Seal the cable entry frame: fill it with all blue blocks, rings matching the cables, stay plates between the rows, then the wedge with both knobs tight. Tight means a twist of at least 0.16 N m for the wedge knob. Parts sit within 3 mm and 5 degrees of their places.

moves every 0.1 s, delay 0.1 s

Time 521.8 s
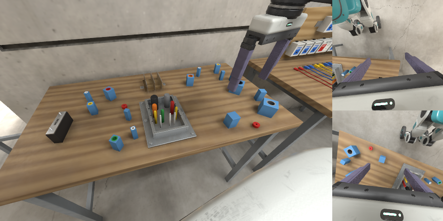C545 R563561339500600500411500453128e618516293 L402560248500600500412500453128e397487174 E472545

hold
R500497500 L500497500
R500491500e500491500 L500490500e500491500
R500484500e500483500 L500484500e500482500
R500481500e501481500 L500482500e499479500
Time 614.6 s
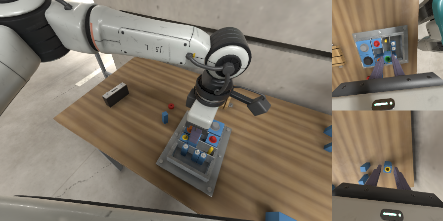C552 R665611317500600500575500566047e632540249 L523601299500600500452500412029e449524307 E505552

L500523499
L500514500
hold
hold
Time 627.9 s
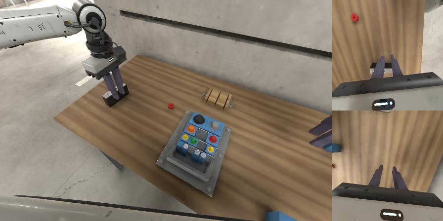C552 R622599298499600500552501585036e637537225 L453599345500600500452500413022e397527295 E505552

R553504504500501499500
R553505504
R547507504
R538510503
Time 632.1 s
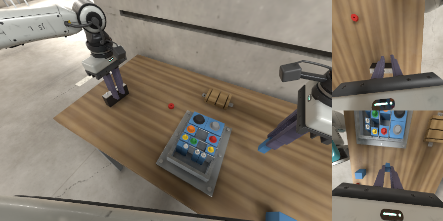C552 R567589289501600500553499585018e630535252 L453598345499600500452500413022e397527295 E505552

R445499494500497500500e472492549
R445500493e466493549
R447500493499498501500
R454500494
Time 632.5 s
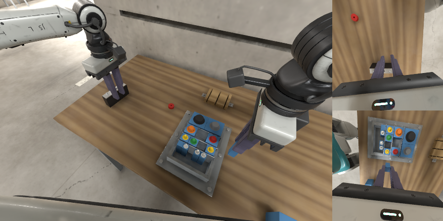C552 R546589287502600500550499586018e620532269 L453599345499600500452500413022e397527295 E505552

R464500496500499501500 L500499500500500499500
R480500498
hold
hold
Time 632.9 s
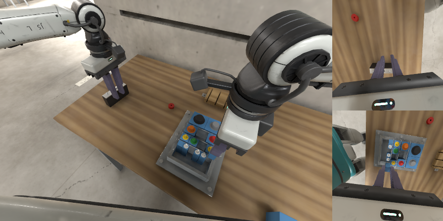C552 R533588285501600500549500587018e607531281 L453598345500600500452500413022e397527295 E505552

hold
R499506500
R499513500500499500500
R500516500
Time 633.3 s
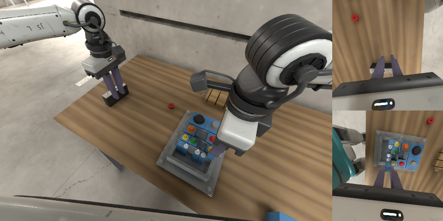C552 R533591285501600500549500587018e607532281 L453598345500600500452500413022e397527295 E505552

R500517500
R500520501
R500525500
R500526500
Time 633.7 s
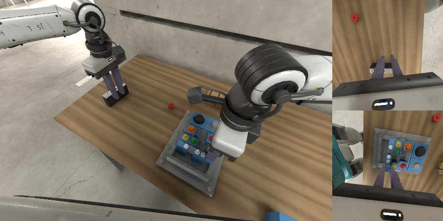C552 R533600285501600500548500588018e608537281 L453598345500600500452500413022e397527295 E505552

R500523500501500501500
R500514500
hold
hold
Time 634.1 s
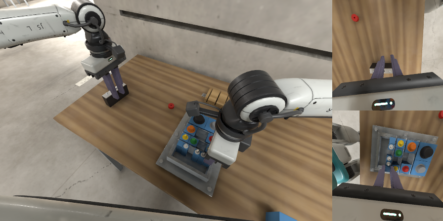C552 R533606285500600501548500588018e608541280 L453598345500600500452500413022e397527295 E505552

hold
R500501501499500500510
R500501501499500500504
hold
hold
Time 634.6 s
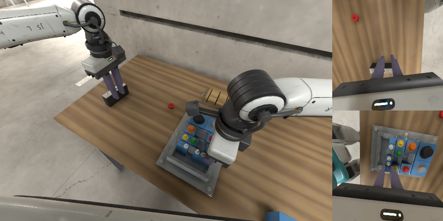C552 R533606285500600500548500588027e608541281 L453598345500600500452500413022e397527295 E505552

R502493502
R502477501
R514473501500501500500
R534483501501503500500
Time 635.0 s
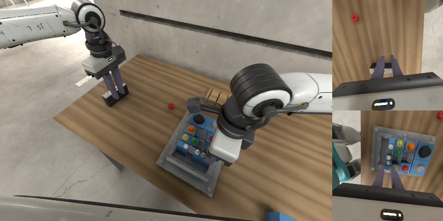C552 R534600285500600500548500588022e610537279 L453598345500600500452500413022e397527295 E505552

R549493501500504500500 L501500500
R554497500500503500500e540497450
R554499499500503499504e536497447
R553499498500504499500
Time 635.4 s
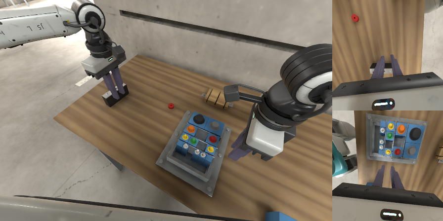C552 R555598286499600500553500585022e628537257 L453599345500600500452500413022e397527295 E505552

R553499496499504499509
R553499494500504500500
R553500490500504500506
R552500487500504499500
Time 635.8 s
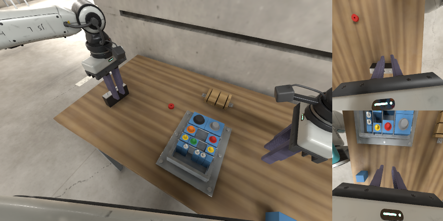C552 R578597284499600500558500582037e636537232 L453599345500600500452500413022e397527295 E505552

R551500484500504499505
R549500481500504499500
R548500477500504499504
R546501473499504499500e492500449
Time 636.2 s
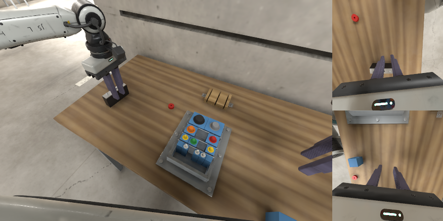C552 R600597276499600501563500578046e636536207 L453599345500600500452500413022e397527295 E505552

R544501470499504499500e489502451
R542502468500504499500e485503453
R541503466500504500500
R540504464500504500500
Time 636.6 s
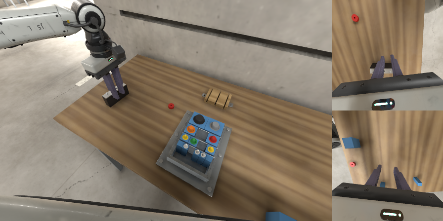C552 R617598265500600500567500575046e632536191 L453598345500600500452500413022e397527295 E505552

R538505463499503499500
R536506462499503499500
R532509466500504499500e481503473
R525514473500503499500
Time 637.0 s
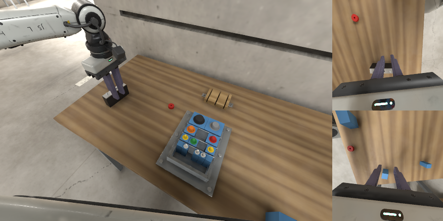C552 R634600248499600500570500571046e623535174 L453599345500600500452500413022e397527295 E505552

R516512483
R507506493499501500500
hold
hold
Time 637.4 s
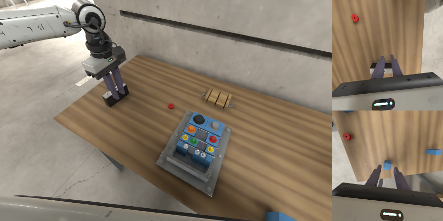C552 R641604240500600500573500569046e618536169 L453599345500600500452500413022e397527295 E505552

hold
R499507500
R499515500
R499517499
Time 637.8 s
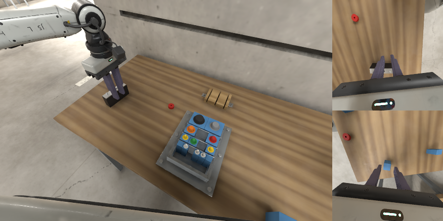C552 R641605240500600500573500569046e619536169 L453599345500600500452500413022e397527295 E505552

R500513499
R500507500
hold
R500500500
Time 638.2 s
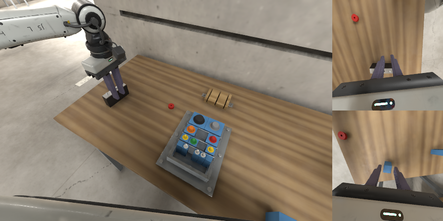C552 R641611240500600500573500569046e619536169 L453599345500600500452500413022e397527295 E505552

R500500500500501499479
hold
R500500500500500500500
hold
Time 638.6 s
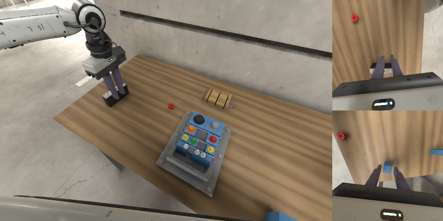C552 R641611240501600500573500568030e619536169 L453599345500600500452500413022e397527295 E505552

R499497501500500500490
R494482506500499500490e503503502
R486468513500497500490
R477467522500497500500
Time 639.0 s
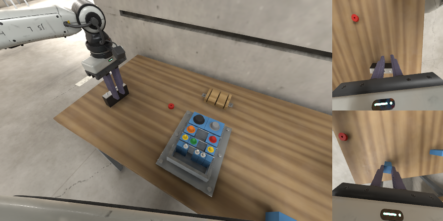C552 R640608241500600500573500569028e619537169 L453599345500600500452500413022e397527295 E505552

R468474529500497500500
R463481534500496501500
R461485535500496501500e522502536
R460488534500496501500e522504540
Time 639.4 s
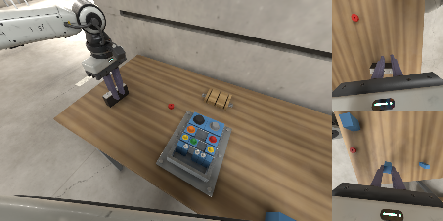C552 R625595255500600500569500573028e628536183 L453599345500600500452500413022e397528295 E505552

R459491533500496500500
R458493532500497500500
R456494531500497501500
R455494530501496501500
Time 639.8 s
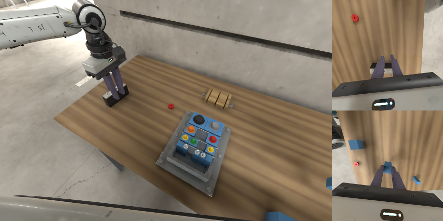C552 R609592267501600499565500576028e634536198 L453599345500600500452500413022e397527295 E505551

R454496527501496501500
R452496525501496501500
R451497523500497500500
R451498521500497500500
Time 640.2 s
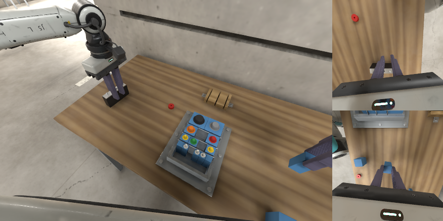C552 R586590281501600500560500580028e637536231 L453599345500600500452500413022e397527295 E505552

R450498519500496501500e484497559
R449498517501496501500
R448498515501496500500
R448499513500496501500
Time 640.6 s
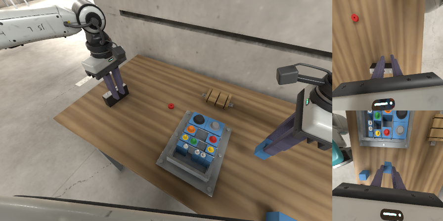C552 R564589289501600500556500583028e627535258 L453599345500600500452500413022e397527295 E505552

R447500512500496501500
R447500511500497501500
R448500509501497501500e460495540
R456500507501497501500e465494530
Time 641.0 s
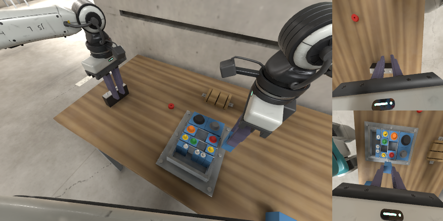C552 R541589294501600499551500586028e610533278 L453599345500600500452500413022e397527295 E505552

R466500505500497501500
R481500503
hold
R500500500501500500500
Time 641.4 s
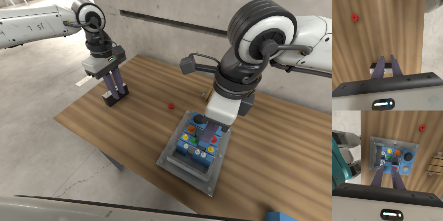C552 R529588295500600499549500587028e602532284 L453598345500600500452500413022e397527295 E505552

hold
hold
R500500501
R500502501
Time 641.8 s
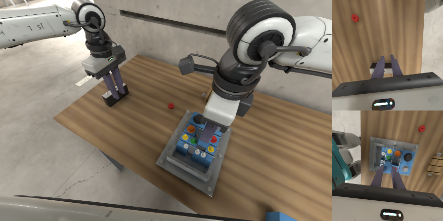C552 R529588295500600500548500587028e602532284 L453598345500600500452500413022e397527295 E505552

R499508501499500500500
R499513500
R500514500
R501516500
